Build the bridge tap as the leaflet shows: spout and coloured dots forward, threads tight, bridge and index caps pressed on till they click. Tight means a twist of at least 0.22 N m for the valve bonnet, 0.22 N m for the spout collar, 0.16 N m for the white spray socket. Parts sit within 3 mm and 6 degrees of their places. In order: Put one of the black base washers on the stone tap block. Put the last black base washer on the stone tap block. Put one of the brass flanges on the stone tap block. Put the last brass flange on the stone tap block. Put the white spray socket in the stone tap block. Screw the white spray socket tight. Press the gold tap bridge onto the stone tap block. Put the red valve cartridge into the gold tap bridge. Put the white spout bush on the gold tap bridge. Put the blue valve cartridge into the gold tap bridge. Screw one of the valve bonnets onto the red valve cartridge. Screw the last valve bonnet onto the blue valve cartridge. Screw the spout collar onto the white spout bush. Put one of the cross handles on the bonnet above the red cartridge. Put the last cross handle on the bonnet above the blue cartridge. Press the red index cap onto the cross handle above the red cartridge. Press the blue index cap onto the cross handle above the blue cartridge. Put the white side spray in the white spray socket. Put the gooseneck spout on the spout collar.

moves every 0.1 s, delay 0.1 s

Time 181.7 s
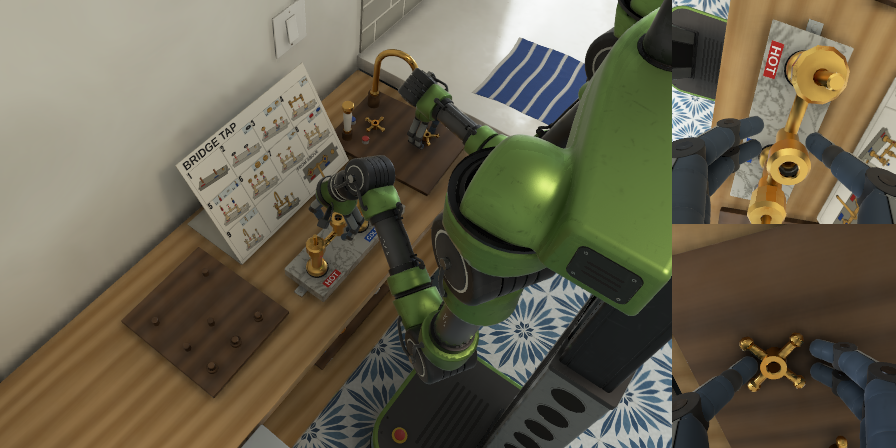C556 R561811531500600500432500427046t500468646i512531646m488531647e603749450 L502782438499600500411499545042t500532645i512473646m488473646e546752352

L517500522
L518500523
L510500522t500491499
L497500519t500489499
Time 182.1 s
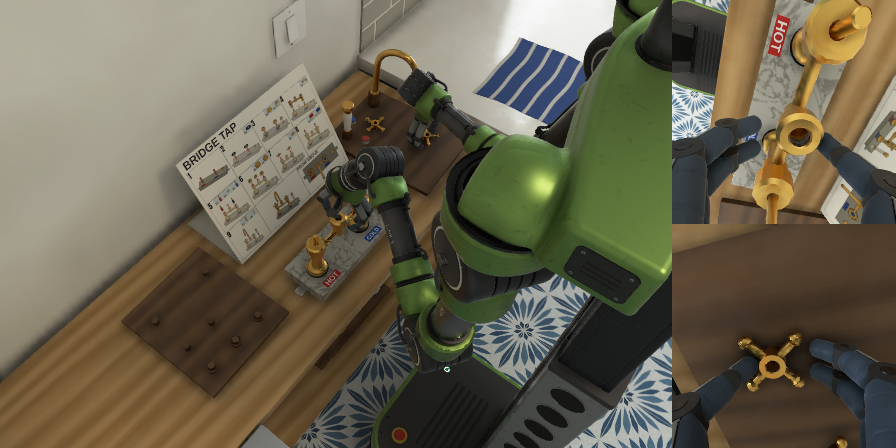C556 R561812532500600500432500427046t500468646i512531646m488531647e603749450 L506783445499600500411500545044t500533646i512472647m488472646e545752357

L484499512t500492499
L476499503t500499500
L477500490t500502500i500499500m500499501
L481500482t500503500
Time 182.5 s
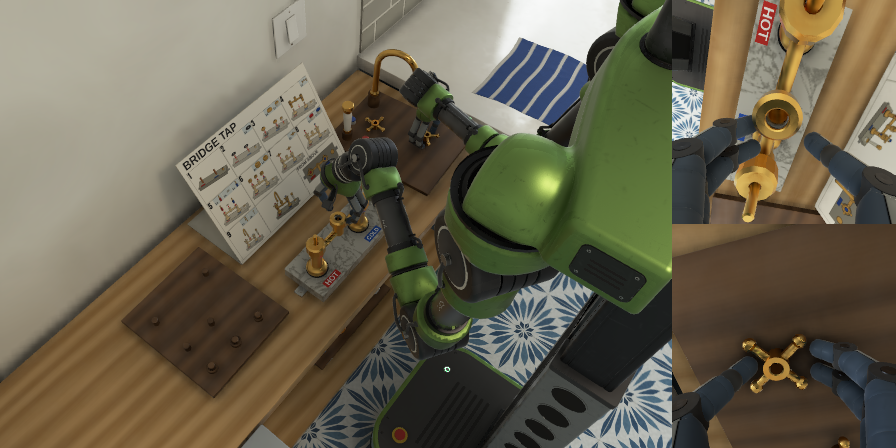C556 R562812532500600500432500427046t500468646i512531646m488531647e603749450 L499783447500600500411500545044t500528645i512462648m488472646e543751361

L482500476i500509498
L483500476i500513498
L491500476i500514498m500508499
L503500478m500514498
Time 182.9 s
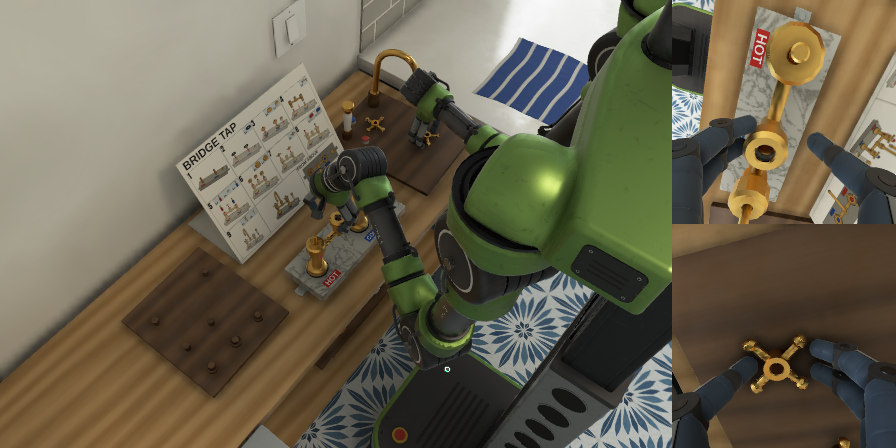C556 R562811532500600500432500427046t500468646i512531646m488531647e603749450 L496782440500600500411500545046t500529645i512472646m488461648e544752356

L517501485i500501500m500516497
L524500495i500497501m500511498
L524499507m500502500
L519499516m500497501
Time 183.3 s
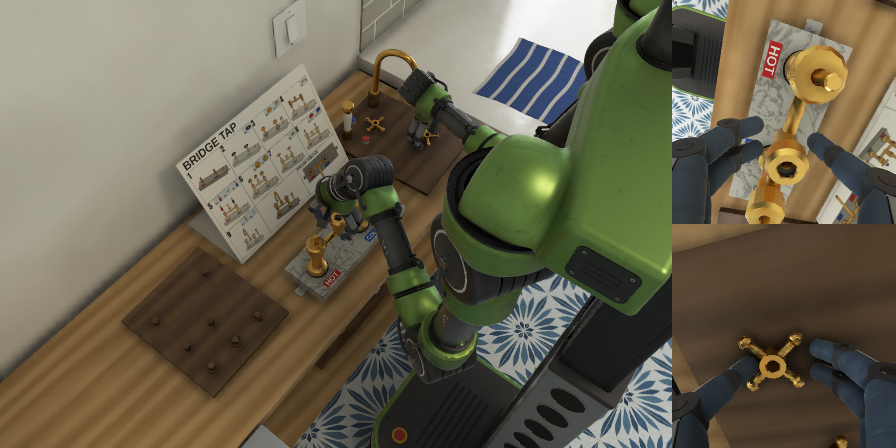C556 R561811532500600500432500427046t500468646i512531646m488531647e603749450 L501783438499600500411499545039t500530645i512473646m488476645e546752352

L517499521m500496501
L517500523i500499500
L509500522t500490499
L496500519t500489499
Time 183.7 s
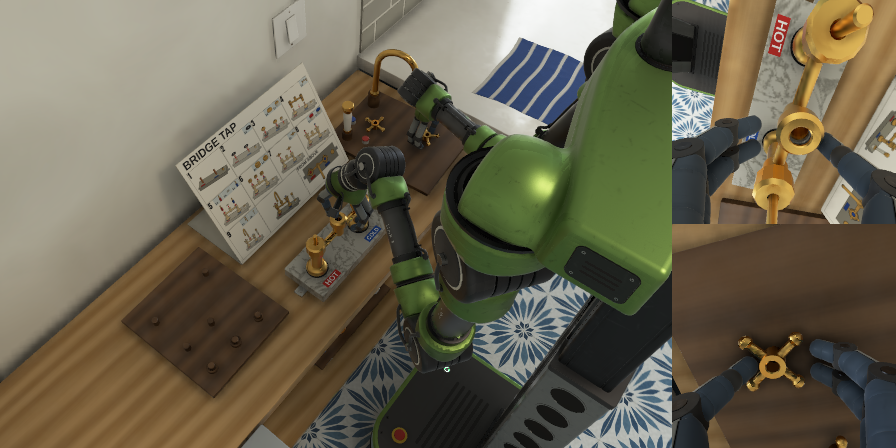C556 R562812532500600500432500427046t500468646i512531646m488531647e603749450 L506783446499600500411500545042t500531646i512472647m488472646e545752357

L483499511m500499500
L476499502t500499500
L477499490t500502500
L481499482t500503500
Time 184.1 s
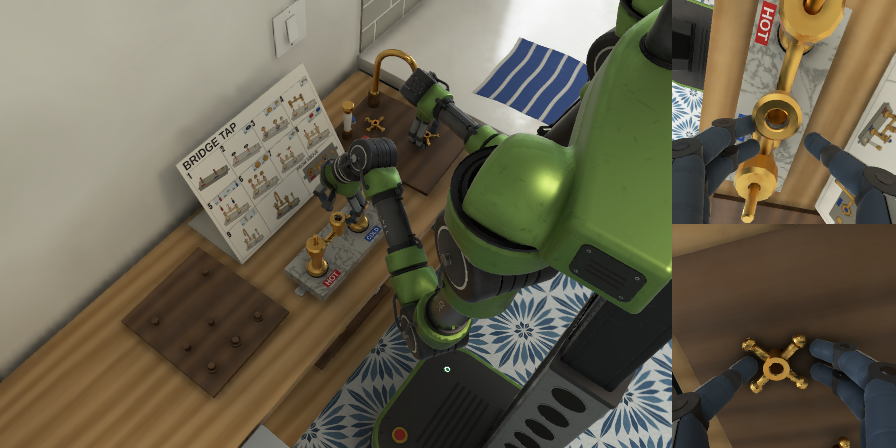C556 R562812532500600500432500427046t500468646i512531646m488531647e603749450 L500783448500600500411500545043t500527645i512463647m488472646e543751361

L482500477i500509499
L483500476i500514498
L492500475i500514498m500508499
L504500478m500514499
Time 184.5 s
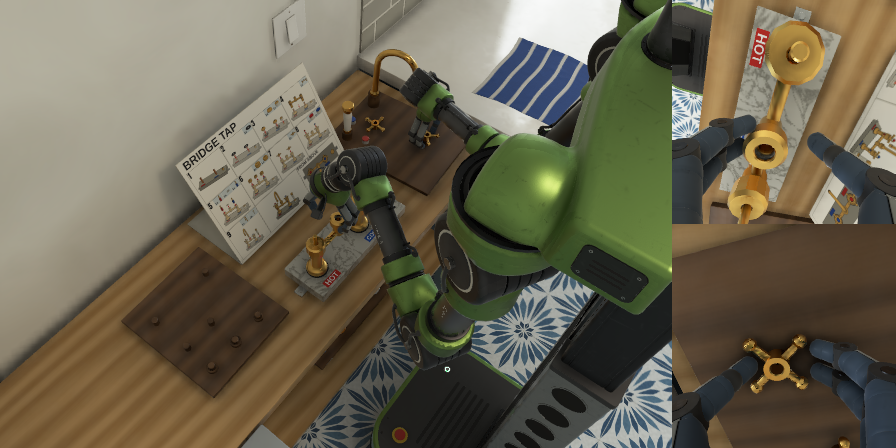C556 R562811532500600500432500427046t500468646i512531646m488531647e603749450 L496783439500600500411500545044t500530645i512474646m488463647e544752356

L516500485i500501500m500516498
L524500495i500497500m500511498
L524499507i500496501m500502500
L519499516m500497501
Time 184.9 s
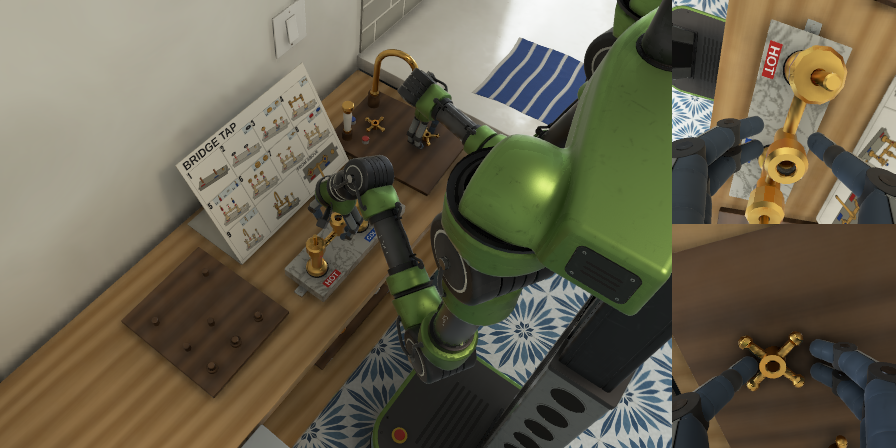C556 R561811532500600500432500427046t500468646i512531646m488531647e603749450 L502783438499600500411499545042t500533646i512472646m488475646e546752352

L517499521
L517500523t500494499
L509500521t500490499
L496500519t500489499m500499500
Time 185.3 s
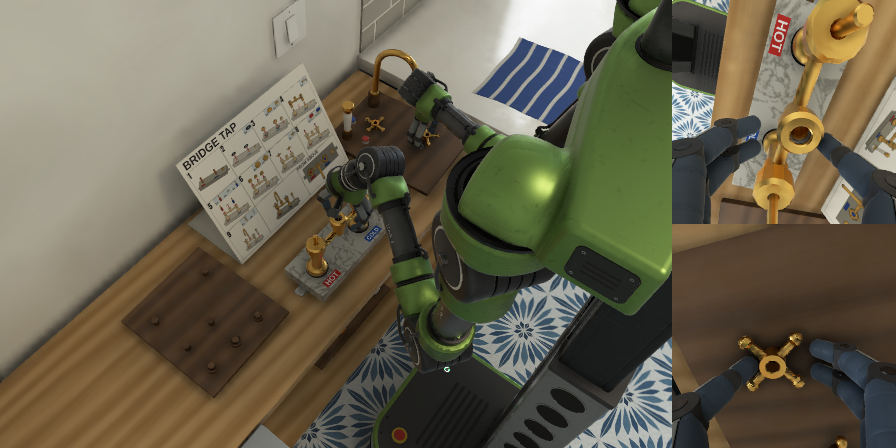C556 R562812532500600500432500427046t500468646i512531646m488531647e603749450 L506783446499600500411500545042t500531645i512471647m488472647e545752357

L483499511
L476499503t500499500
L477500490t500502500
L481499482
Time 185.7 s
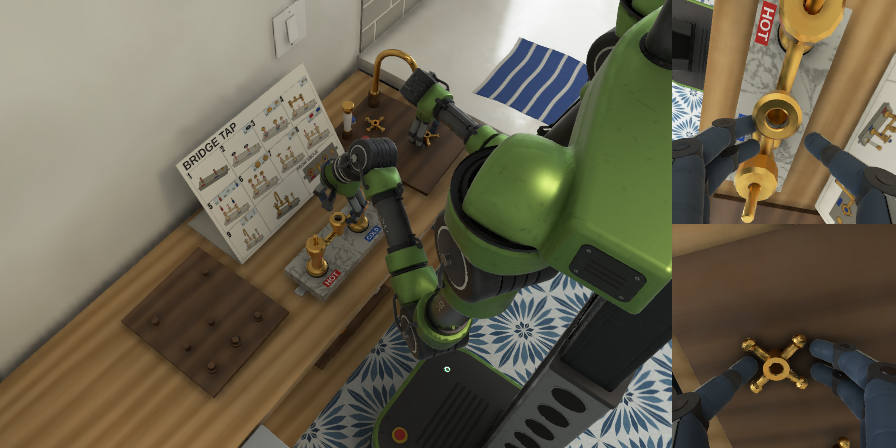C556 R562812532500600500432500427046t500468646i512531646m488531647e603749450 L499783447500600500411500545044t500528645i512462648m488472647e543751361

L482500476t500502500i500509499
L483500476i500513498
L491500476i500514498m500508499
L504500478m500514498
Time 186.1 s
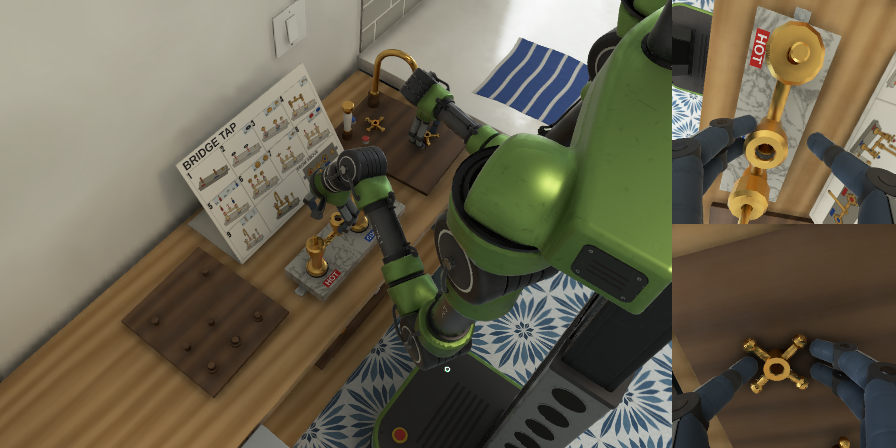C556 R562811532500600500432500427046t500468646i512531646m488531647e603749450 L496782440500600500411500545046t500529645i512472646m488461648e544752356

L517500485i500501500m500516498
L524500495i500497500m500512498
L523499507i500496501m500502500
L519499516m500497501
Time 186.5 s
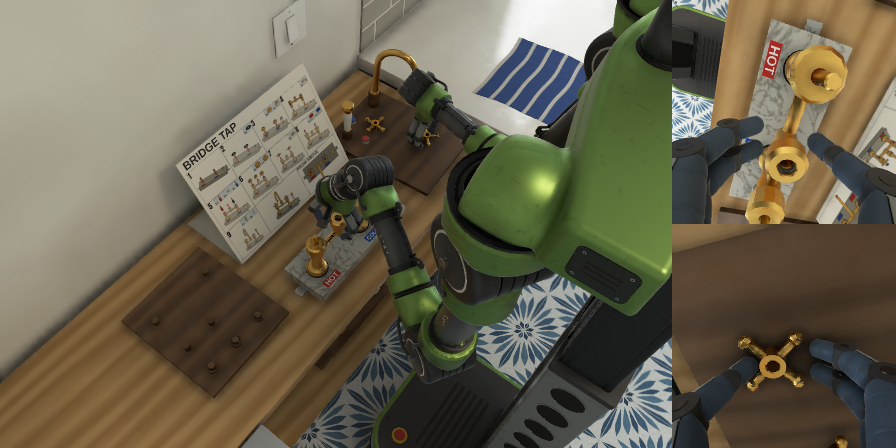C556 R561811532500600500432500427046t500468646i512531646m488531647e603749450 L501783438499600500411499545039t500530645i512473646m488476646e546752352

L517499521
L517500523
L509500521t500490499m500498500
L496500518t500490499
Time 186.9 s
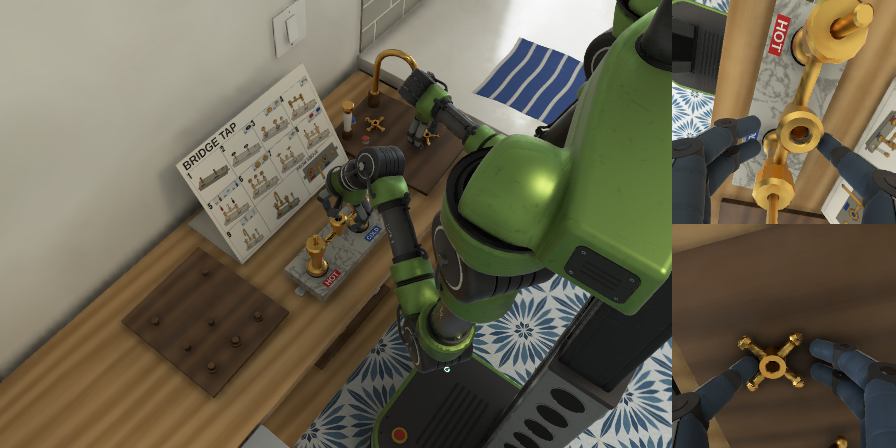C556 R562812532500600500432500427046t500468646i512531646m488531647e603749450 L506783446499600500411500545042t500531645i512471647m488472647e545752357

L483499511t500493499
L476499503t500499500
L477499491t500502500
L481499482
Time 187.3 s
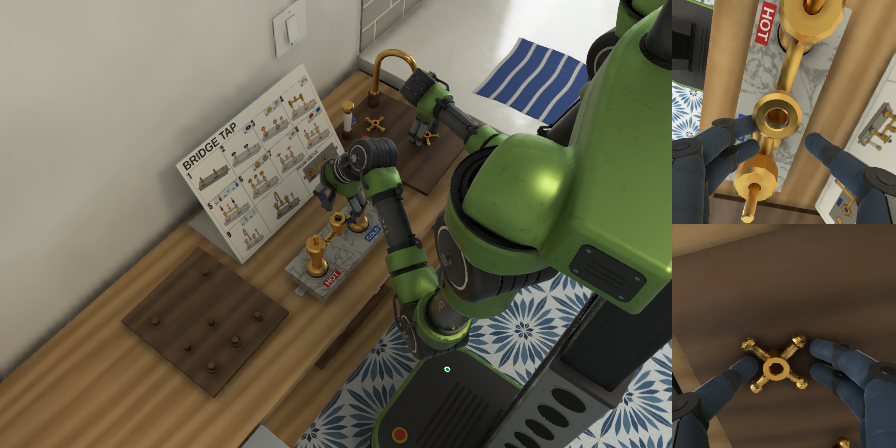C556 R562812532500600500432500427046t500468646i512531646m488531647e603749450 L499783447500600500411500545045t500528645i512461648m488471647e543751361

L482500476i500509499
L483500475i500514498
L492500475i500514498m500508499
L504500478m500514499
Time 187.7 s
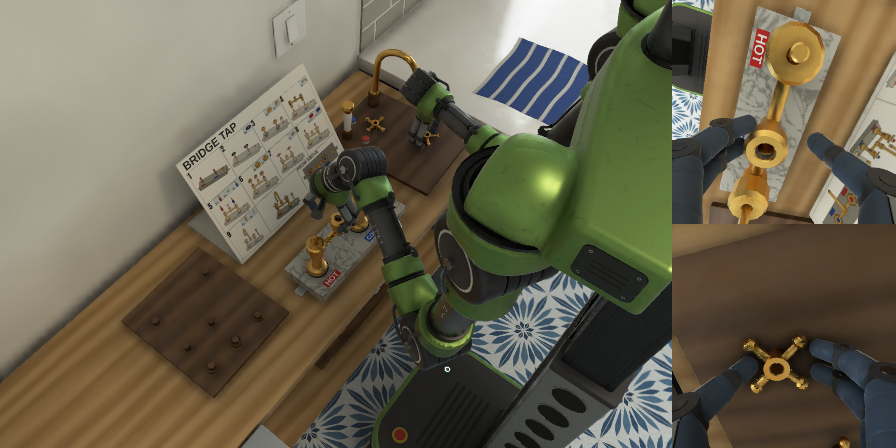C556 R562811532500600500432500427046t500468646i512531646m488531647e603749450 L496782440500600500411500545046t500530645i512472646m488461647e544752356

L517500486i500501500m500515498
L524500495i500497500m500511498
L523499507i500496501m500502500
L519499516m500497501
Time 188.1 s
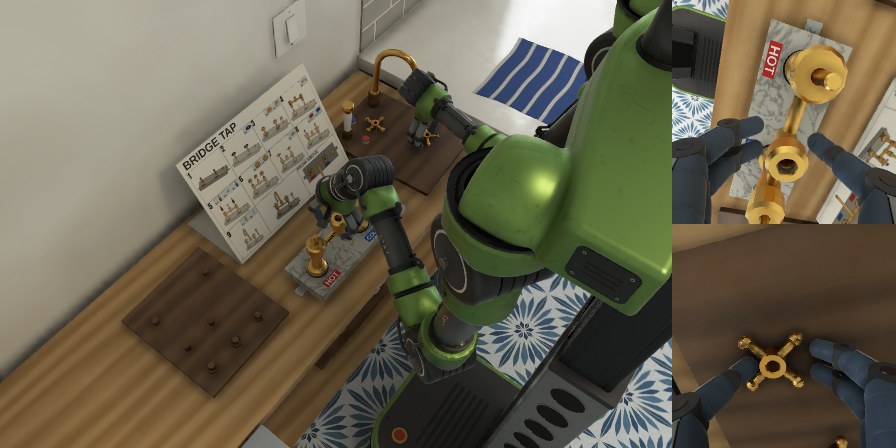C556 R561811532500600500432500427046t500468646i512531646m488531647e603749450 L502783438499600500411499545042t500533646i512472646m488475646e546752352

L517499521
L517500523t500494500
L509500521t500490499
L496500519t500489499
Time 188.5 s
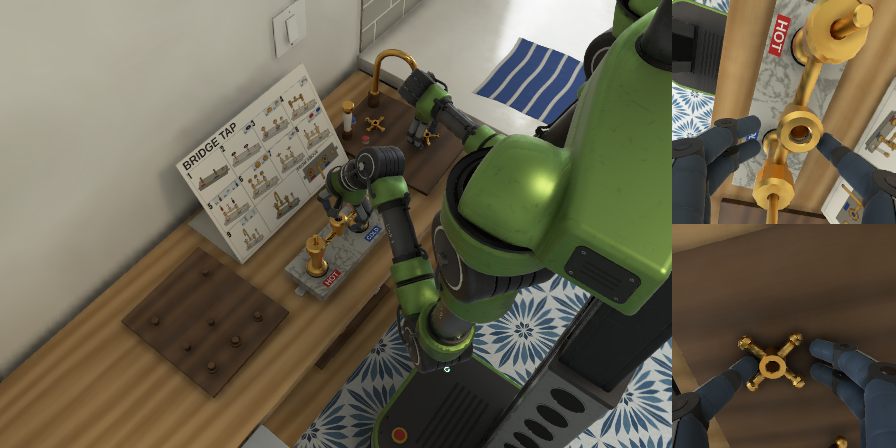C556 R562812532500600500432500427046t500468646i512531646m488531647e603749450 L506783446499600500411500545042t500531646i512471647m488472647e545752357

L483499511t500492499
L476499504t500499500
L481500499t500502500
Lt500503500
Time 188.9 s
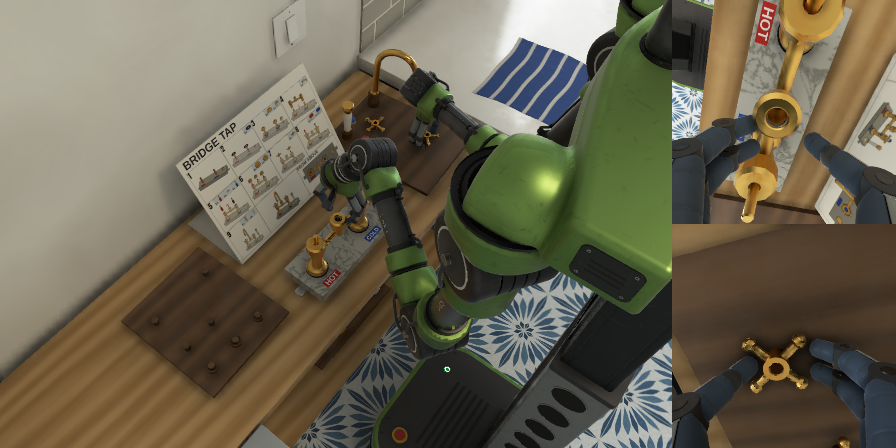C556 R562812532500600500432500427046t500468646i512531646m488531647e603749450 L500783449500600500411500545044t500528645i512462648m488472647e543751362

L495500498i500509499
Li500513498
Li500515498
L497500497i500517497
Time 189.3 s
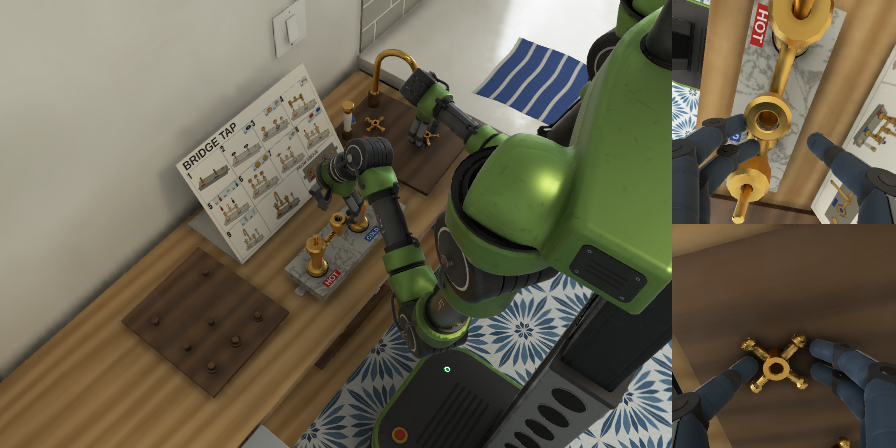C556 R562812532500600500432500427046t500468646i512531646m488531647e603749450 L500783448500600500411500545045t500529645i512462648m488472647e542751362

L494500490i500518497
L490500482i500520496
L484500477i500522496
L482500476i500523496
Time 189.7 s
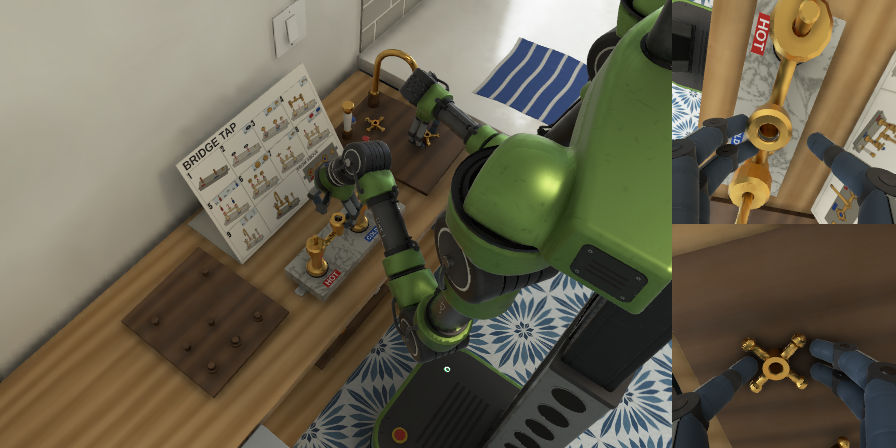C556 R562811532500600500432500427046t500468646i512531646m488531647e603749450 L498783444501600500411501545047t500529645i512465647m488465647e543751359

L490499476i500522495m500507499
L503500479i500515496m500513498
L517500486i500497501m500515498
L525499495i500489503m500511498
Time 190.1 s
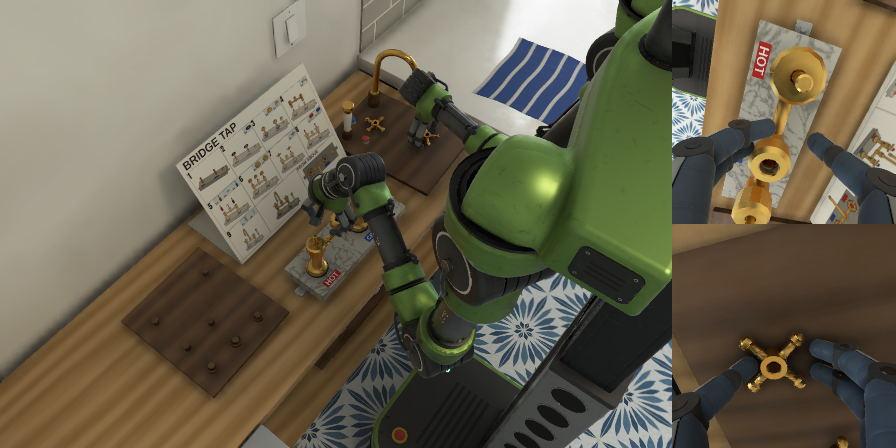C556 R561812532500600500432500427046t500468646i512531646m488531647e602749451 L497783437500600500411500545034t500529645i512485643m488471646e545752353

L524498507i500487503m500503500
L519499515i500491502m500498501
L517500521m500496501
L517500524
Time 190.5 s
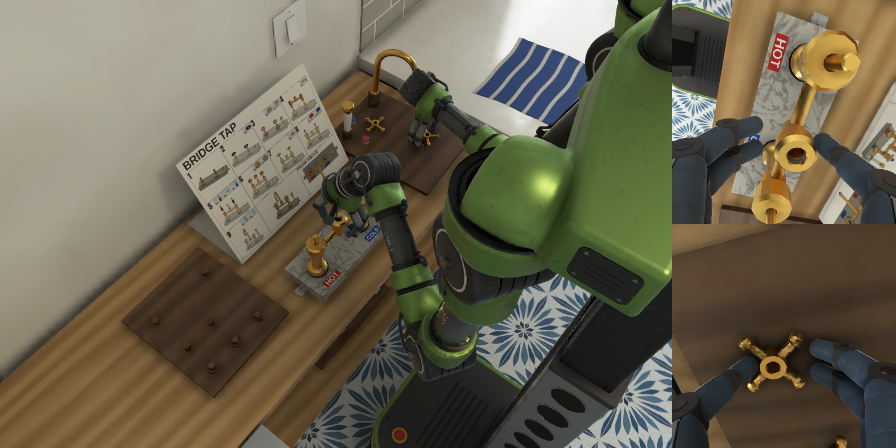C556 R561811531500600500432500427046t500468646i512531646m488531647e603749450 L504783442499600500410499545048t500538646i512472646m488473647e545752354

L509500524t500491499
L497499520t500489499
L484499512t500492499
L476499502t500499500
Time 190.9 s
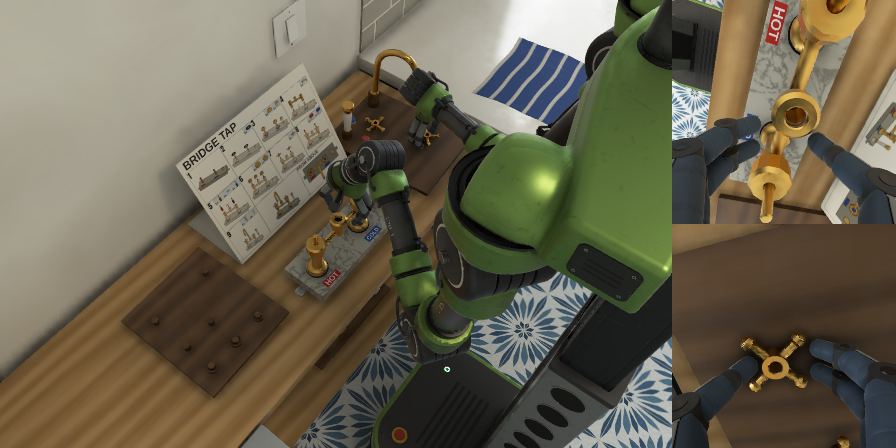C556 R562812532500600500432500427046t500468646i512531646m488531647e603749450 L503783449500600500411500545038t500527645i512472647m488472647e544751361

L477500490t500502500
L481499481
L482500476i500509499
L483499475i500513498
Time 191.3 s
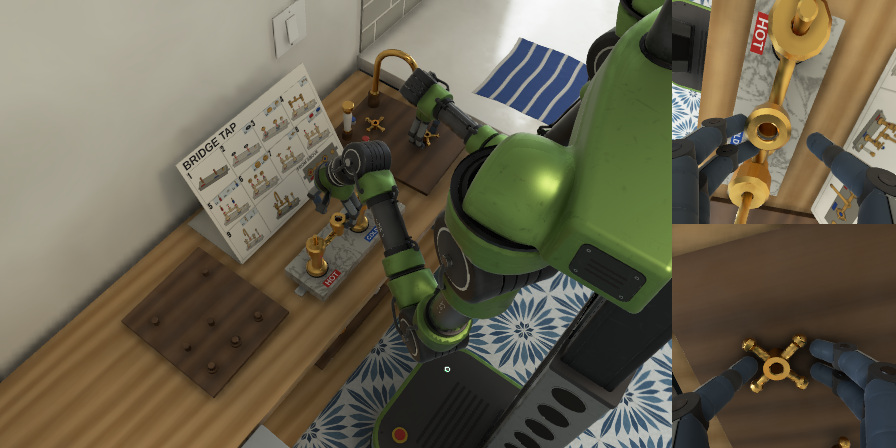C556 R562812532500600500432500427046t500468646i512531646m488531647e603749450 L498783445501600501411500545048t500529645i512461648m488466647e543751359

L490500473i500515498
L501499477i500512498m500513498
L509500490i500502500m500515498
L513500503i500498500m500511498
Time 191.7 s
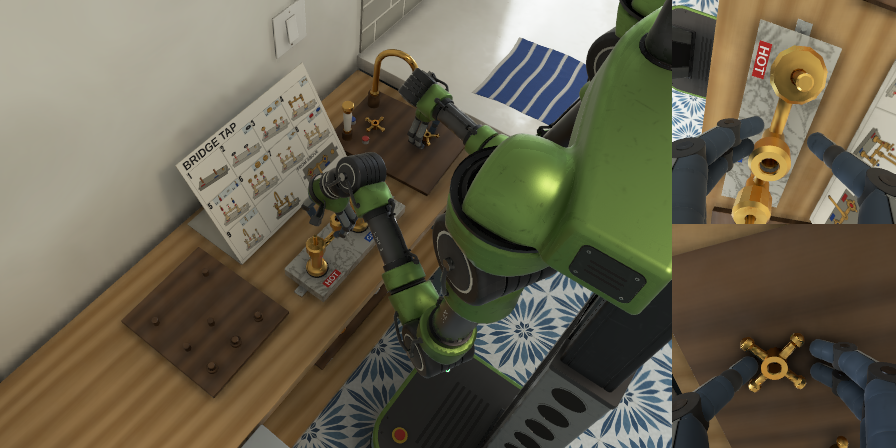C556 R561811531500600500432500427046t500468646i512531646m488531647e603749450 L497783438500600500411500545038t500529645i512475646m488472646e545752353

L513499513i500496501m500503500
L511499516500498500500
L507499512500488500500m500501500
L503500505500479500500m500501500
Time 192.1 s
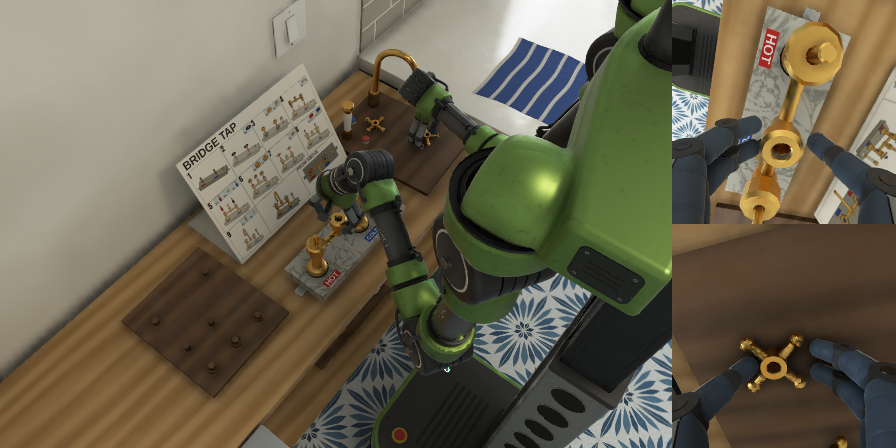C556 R562812532500600500432500427046t500468646i512531646m488531647e603749450 L500783443500600500408500538040t500529645i512472647m488473646e544752357

L501499500500481500500m500499500
L500499498500489500500
hold
Lm500499500
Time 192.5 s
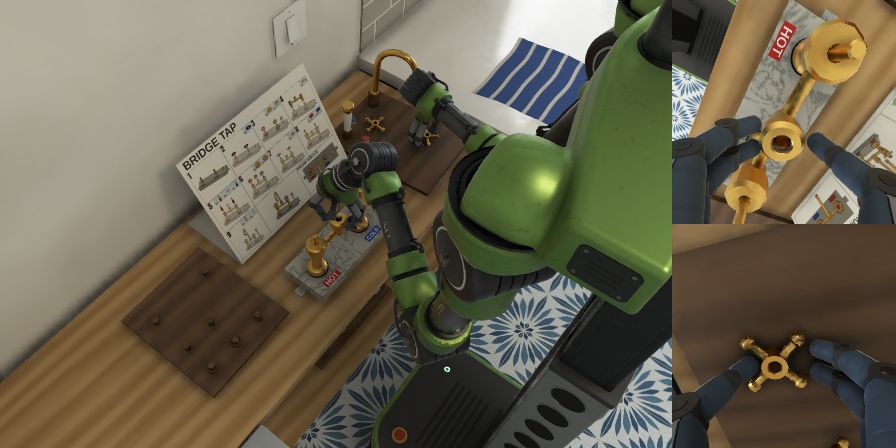C556 R562811532500600500432500427046t500468646i512531646m488531647e603749450 L500783443500600500403500526040t500529645i512472647m488472646e544751359

hold
Lt500497500i500504500m500504500
Lt500496500i500505500
Lt500496500i500505500m500505500
Lt500496500i500501500m500499500
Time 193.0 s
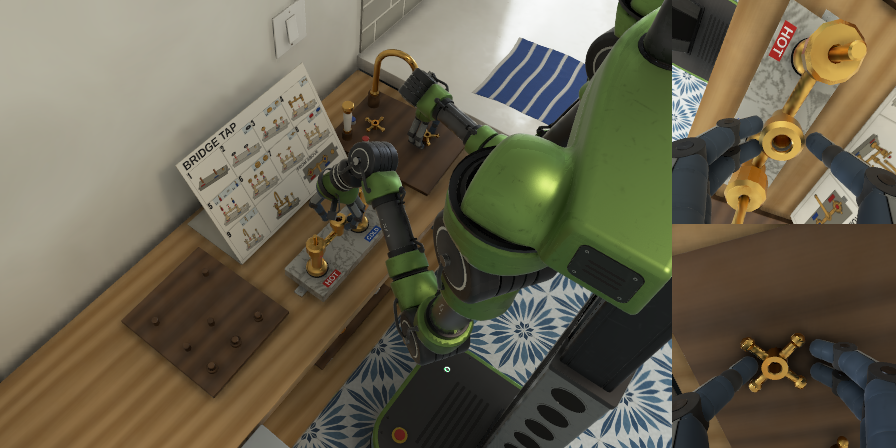C556 R562812532500600500432500427046t500468646i512531646m488531647e603749450 L500783443500600500403500526035t500527645i512475647m488474647e544751359

Lt500499500m500499500
Lt500490497i500509498m500509498
Lt500478492i500519494m500519495
Lt500477491i500521493m500520494
L501500499500503500500t500480492i500518494m500517495
L501500499500518500500t500479492i500519494m500518494
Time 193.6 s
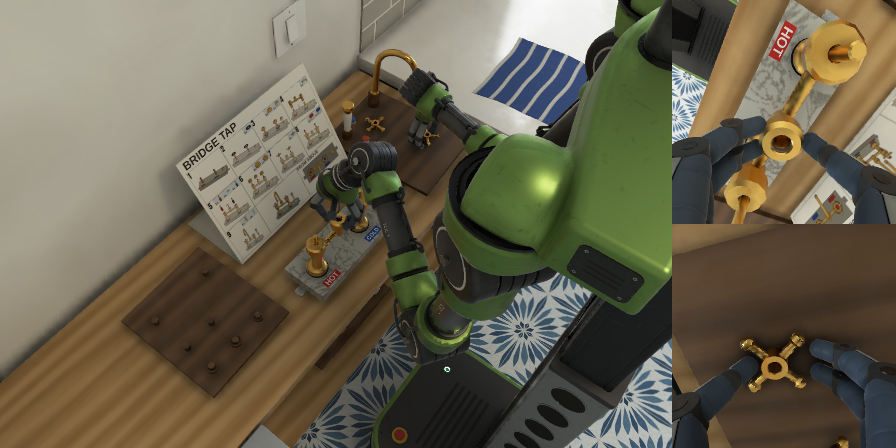C556 R562811532500600500432500427046t500468646i512531646m488531647e603749450 L500783443500600500404500526030t500523644i512477646m488476646e544751359

L501499499500536500500t500478491i500520493m500519494
L501499499500549500500t500475489i500522492m500521493
L501499499501551500500t500472488i500524491m500523492
L500499499501537500500t500471486i500526490m500523491
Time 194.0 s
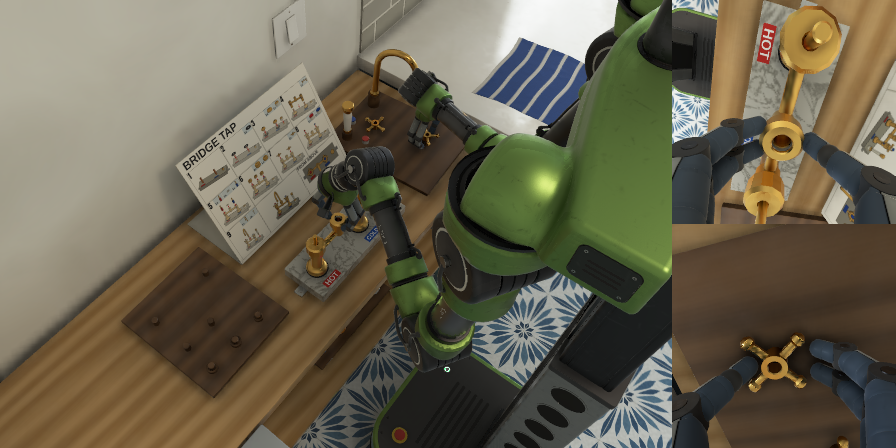C556 R562812532500600500432500427046t500468646i512531646m488531647e603749450 L501783443500600499422501562029t500523644i512476646m488477646e544752355

L500499498
hold
hold
hold
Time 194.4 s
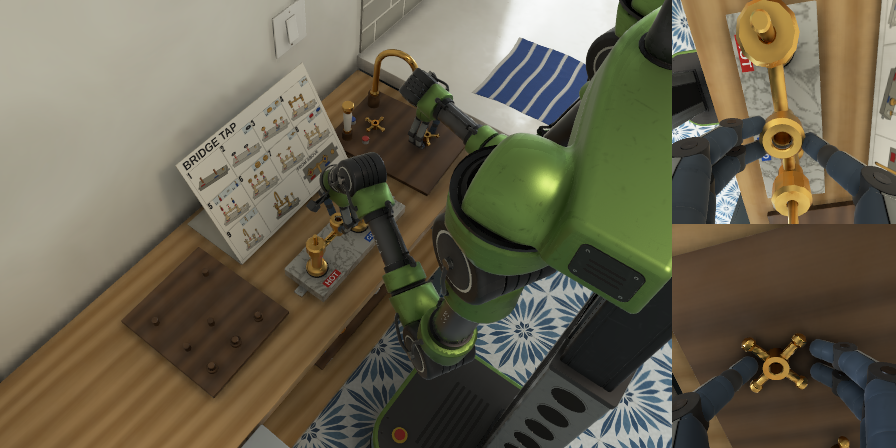C556 R562812532500600500432500427046t500468646i512531646m488531647e603749450 L501783443501600500438501579029t500523644i512476647m488479646e545752353

Rt500504500i500496500m500496500 Lt500478491i500521493m500516495
Rt500505500i500495500m500495500 L499497497t500492498i500508499m500506499
Rt500505500m500495500 Lt500501500i500499500m500499500
Rt500505500i500495500m500495500 L499495497t500502500i500498500m500498500
Rt500505500i500496500m500495500 L499486497t500503500i500497500m500497500
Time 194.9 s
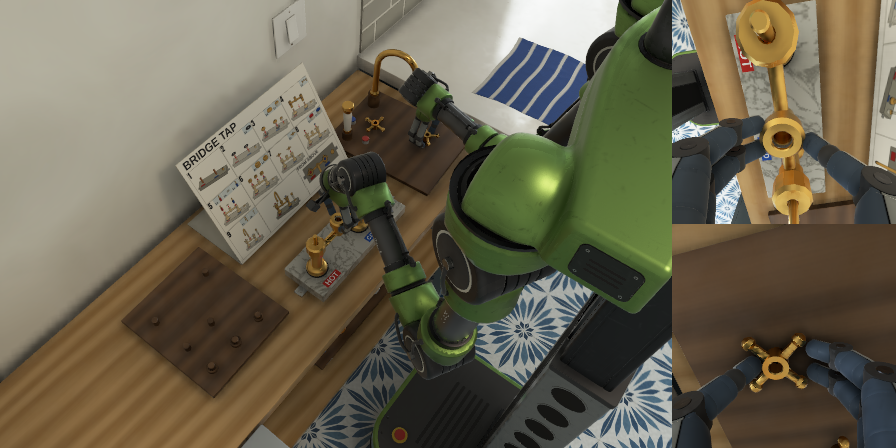C556 R562812532500600500432500427035t500473646i512526646m488526647e603749450 L501782443500600500439500579034t500526645i512474647m488476647e545752353

Rt500505500i500496500m500495500 L498476496500499500500t500503500i500496500m500497500
Rt500501500i500496500m500495500 L492471487500494500500t500505500i500495499m500494499
R501498499t500503499i500499500m500498499 L485474475500488500500i500497500m500494500
R501489499t500507498i500496499m500495499 L476482461500483500500t500503501m500496500
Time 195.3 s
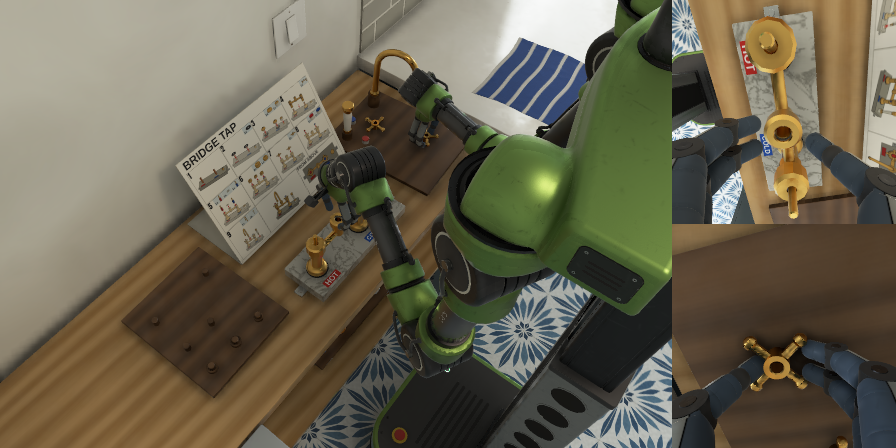C556 R562811532500600500432500427031t500475646i512523647m488523647e603749450 L498774439500600500434500575043t500530645i512470647m488471646e544752354

R500479496t500513496i500493498m500493498 L471491451500481500500
R497474482500497500500i500491497m500491497 L467496445500481500500
R494474465500493500500t500512496i500490497m500490497 L466498443500481501500t500501500
R491477450500489500500 L465498444499481501500
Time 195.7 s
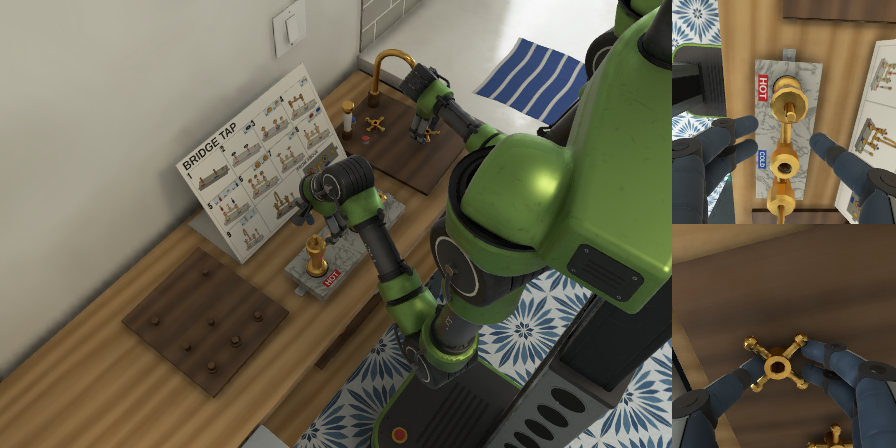C556 R561805529500600500434500425029t500477645i512523646m488522647e605750447 L489771424501600501420500561045t500532646i512469647m488470646e547752347

R490479442500488500500 L465498444499481501500
R490482439500487500500 L465498444499481500500
R490483438500487500500 L466499444500481500500
R490483438499487500500 L466499445500481500500
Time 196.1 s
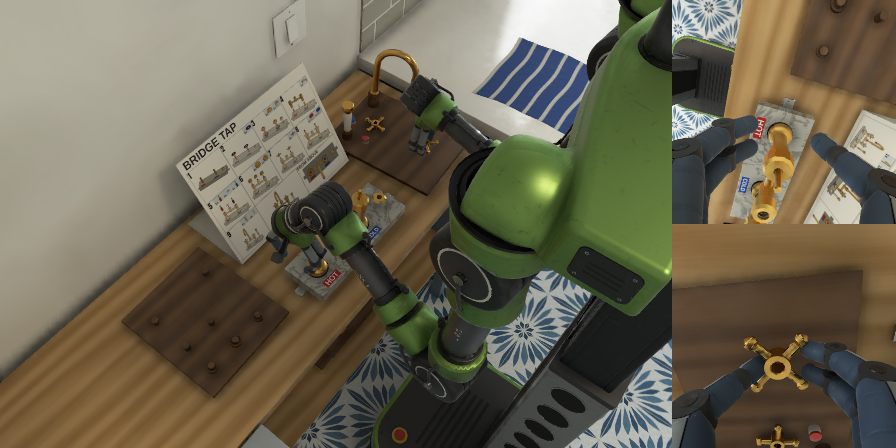C556 R557798509500600501445501416028t500477645i512523646m488522647e613752435 L476771405500600500409500541046t500532645i512469647m488470646e549752344

R489483438499487500500 L466499445499481501500
R488483439499487500500 L466499446499481501500
R487483439499487500500 L468501449499482501500
R484482440499487500500 L477509462499487500500
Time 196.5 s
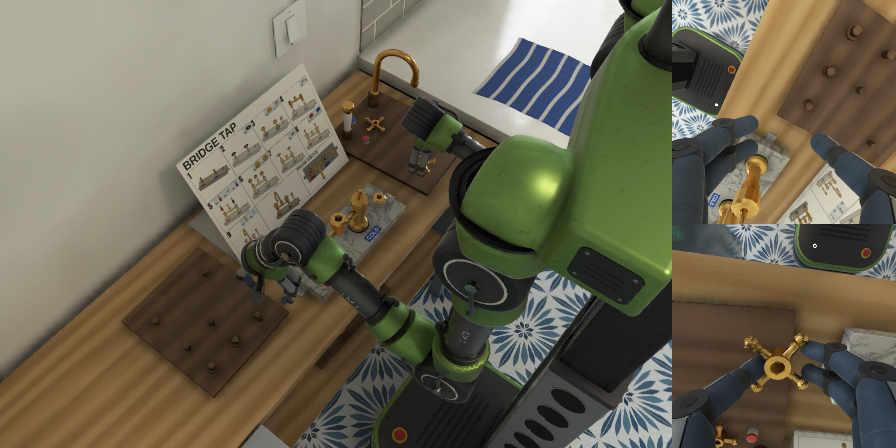C556 R553792485500600501461501408028t500477645i512523646m488522647e621752430 L463771384500600501401500516046t500532645i512469647m488470646e549752345

R480482442499487500500 L487516478499493500500
R475482444499487500500 L495514491499497501500
R471482446499487500500 L499508497
R465481450499487501500
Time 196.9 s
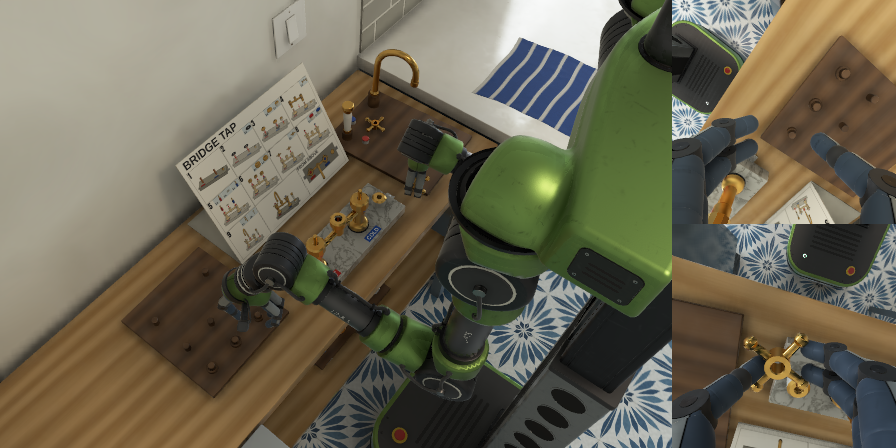C556 R546786467501600501474501403028t500477645i512523646m488522647e621752431 L459775378500600500400500509046t500532645i512469647m488470646e550752345

R460481453499487501500 L501500500500500500500
R455481457499488500500
R452481460499488500500
R450481463499489500500
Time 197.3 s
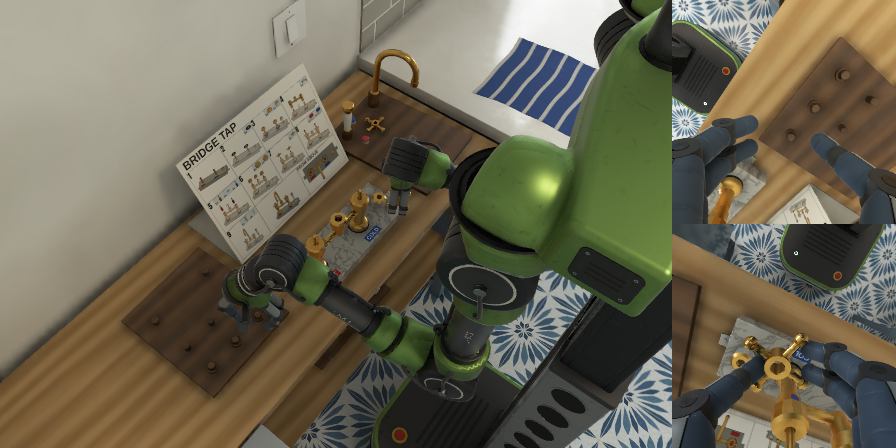C556 R531780451500600500489500401028t500477645i512523646m488522647e609752431 L459775378500600500400500509046t500532645i512469647m488470646e550752345

R449481466499489500500
R448481468500489501500
R447481469500489501500
R447482469500489501500
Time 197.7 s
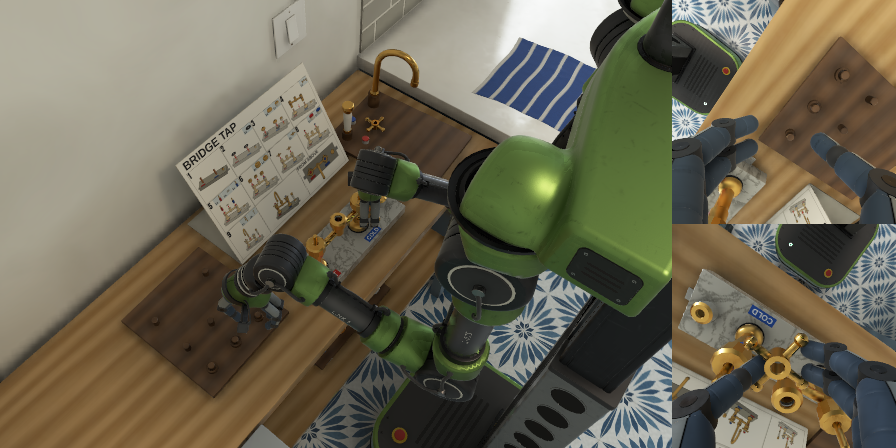C556 R510773438501600500504500400028t500477645i512523646m488522647e591749429 L459775378500600500400500509046t500532645i512469647m488470646e550752345

R448482469499489501500
R450485470499491500500
R454490472499494500500
R469500481500500501500
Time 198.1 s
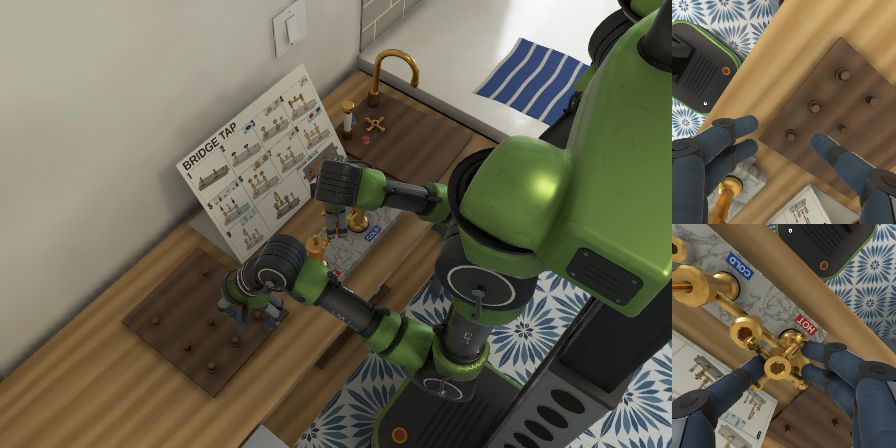C556 R492768428501600500516500401028t500477645i512523646m488522647e574742424 L459775378500600500400500509046t500532645i512469647m488470646e550752345

R485508491500505501500
R498509498 L502499500
hold
hold
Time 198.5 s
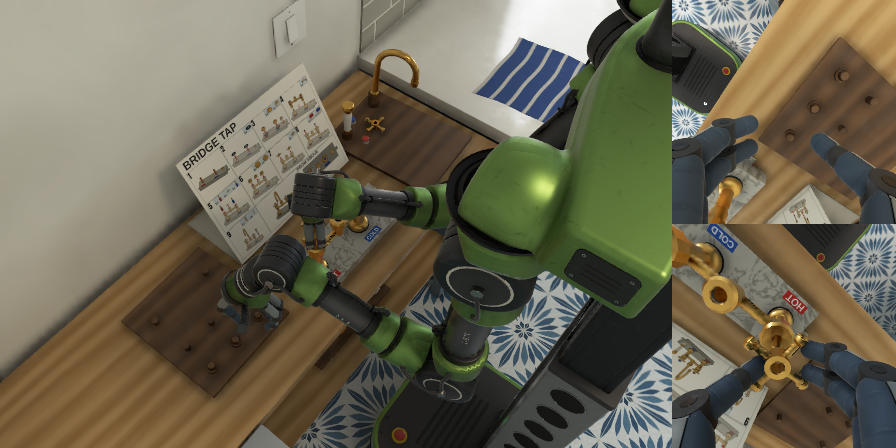C556 R488770425501600500511500401028t500477645i512523646m488522647e571740423 L459775378500600500400500509046t500532645i512469647m488470646e550752345

hold
hold
hold
R501499500
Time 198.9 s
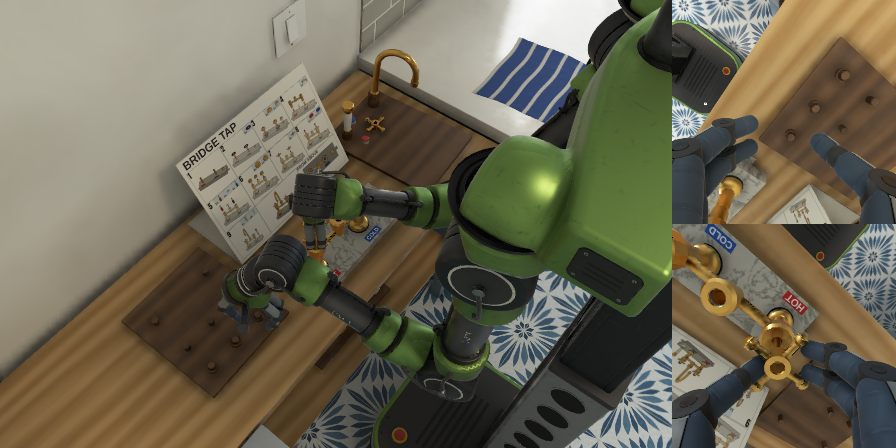C556 R488770425500600500511500401028t500477645i512523646m488522647e571740423 L459776378500600500400500509046t500532645i512469647m488470646e550752345

R502499501 L502499501
R502499502
hold
hold
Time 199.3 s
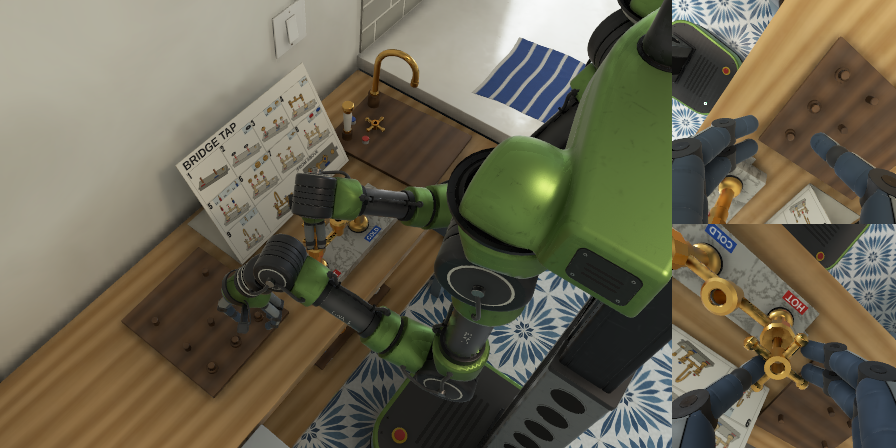C556 R488770426500600500511500401028t500477645i512523646m488522647e571740423 L459776378500600500400500509046t500532645i512469647m488470646e550752345

hold
R502501501500499500500
R503502501501498499500
R503504501501498499500
R502505501
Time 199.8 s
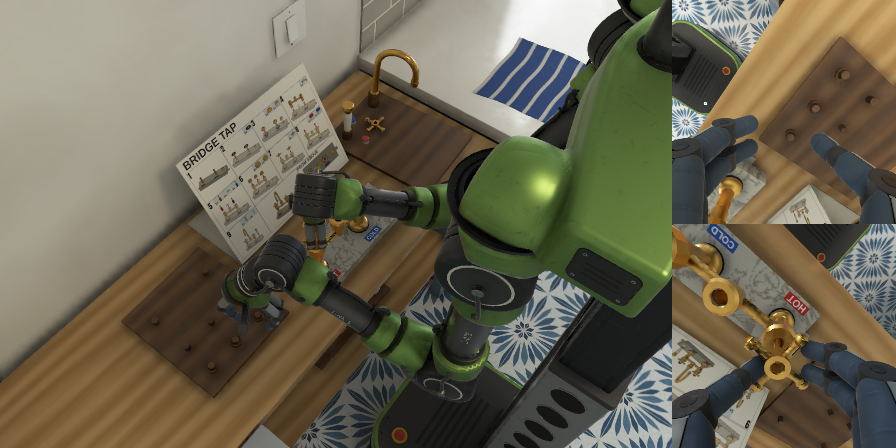C556 R488771426501600501513501401028t500477645i512523646m488522647e572740423 L459776378500600500400500509046t500532645i512469647m488470646e550752345

R502507500
R502509500
R502514500
R502518500
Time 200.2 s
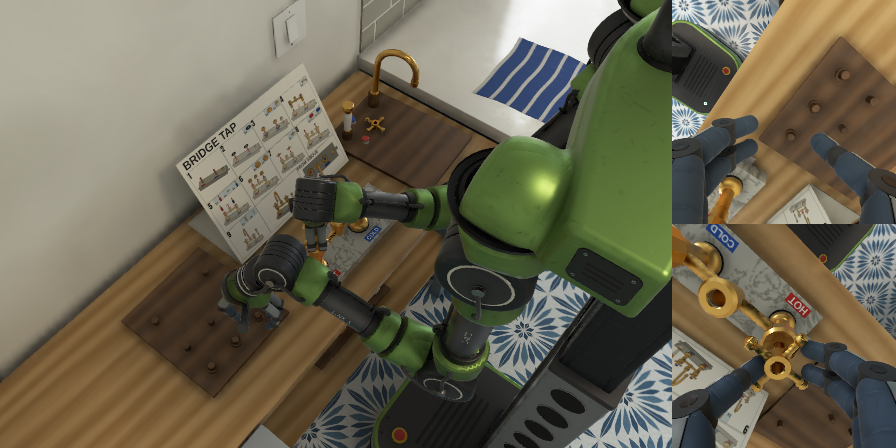C556 R488775426501600501513501401028t500477645i512523646m488522647e572741423 L459776378500600500400500509046t500532645i512469647m488470646e550752345

R502518500
R502514500
R502508500
hold
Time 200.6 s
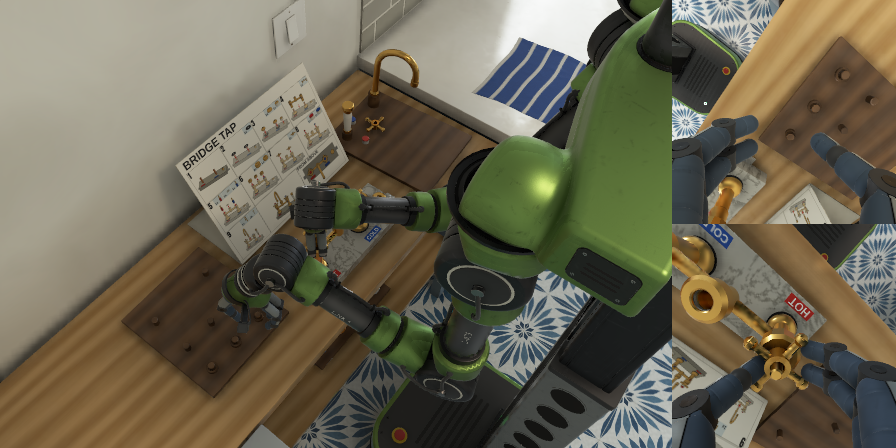C556 R488780426501600501513501401028t500477645i512523646m488522646e574741423 L459776378500600500400500509046t500532645i512469647m488470646e550752345

hold
Rt500508498i500492498m500493498
Rt500503499i500497499m500497499
Rt500499500i500501500m500501500
Rt500498500i500502500m500502500
